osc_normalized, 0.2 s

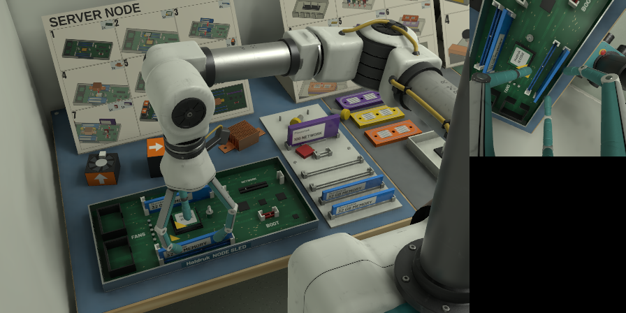R 393 138 900, 4 0 -100, -100 -2 -4, 67, tips 0 -41 200, 34 20 199, -34 20 199. Camera -167 242 1575, 71 -23 -66, -33 -94 -2

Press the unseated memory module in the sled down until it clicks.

[0.022, -0.003, -0.003, -0.003, 0.009, 0.001, 0.18, 0.000, 0.000, 0.000, 0.000, 0.000, 0.000, 0.000, 0.000, 0.000]
